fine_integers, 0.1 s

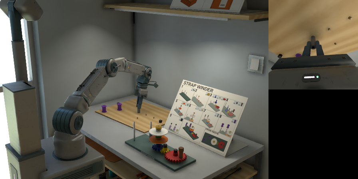R 667 241 54, -16 7 -98, -38 -93 0, 16. Base. Camera -577 -1307 793, 59 75 -30, 79 -62 -1
66699,24091,5429,-30374,5930,2668,1649,0,0,0

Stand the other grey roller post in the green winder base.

66717,24089,5463,-30372,5938,2661,1155,6,0,1
